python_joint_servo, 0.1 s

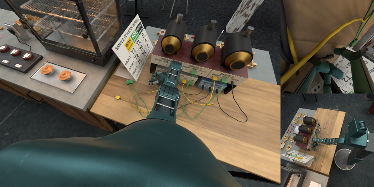R joints 2 48 33 6 -81 -90, 616 102 6, 3 72 -69, 3 69 72, 42, tips 0 30 106, 25 15 153, -25 15 153. Torso joints 720. Base. Head 19 60. Camera 93 22 738, 47 16 -87, 33 -94 0
arm.servo_j([0.030, 0.843, 0.568, 0.110, -1.406, -1.577])
arm.gripper.move(0.042)
arm.move_thumb(0.000, 0.030, 0.106)
arm.move_index(0.025, 0.015, 0.153)
arm.move_middle(-0.025, 0.015, 0.153)
torso.move(0.720)
base.move(0.000, 0.000, 0.000)
head.move(0.334, 1.052)

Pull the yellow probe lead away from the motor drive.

arm.servo_j([0.031, 0.845, 0.561, 0.113, -1.401, -1.580])
arm.move_thumb(0.000, 0.029, 0.106)
arm.move_index(0.026, 0.015, 0.153)
arm.move_middle(-0.025, 0.014, 0.153)
